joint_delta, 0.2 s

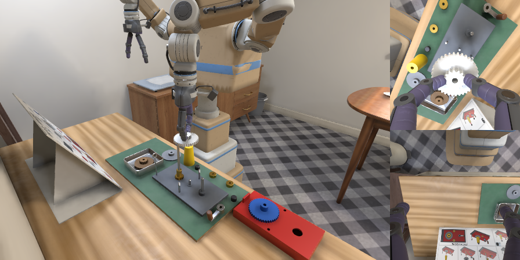R joints 143 21 -103 120 -70 45 101, 288 -153 338, 0 0 -100, 0 100 0, 126, tips 0 -74 146, 0 74 147. L joints 121 37 -123 95 -73 22 -1, 421 318 204, 0 -1 -100, 83 56 -1, 23, tips 0 20 146, 0 -20 146. Torso joints 503. Base. Camera 801 765 522, -60 -65 -47, -73 68 0

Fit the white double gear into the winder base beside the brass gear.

R500500500499500500499500i500500500 L469515483483520472472485t500488496i500517494 B500500500
